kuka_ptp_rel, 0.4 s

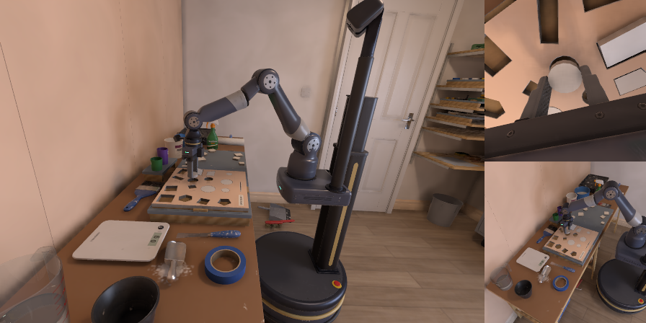R joints -18 48 66 0 66 29, 582 168 105, 0 0 -100, -20 -98 0, 42. Torso joints 433. Base. Camera 414 1051 484, -4 -94 -34, -100 2 7

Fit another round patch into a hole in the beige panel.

PTP_REL {A1 -0.04, A2 0.12, A3 0.33, A4 0.00, A5 -0.46, A6 0.02}
GRIP(36.0)
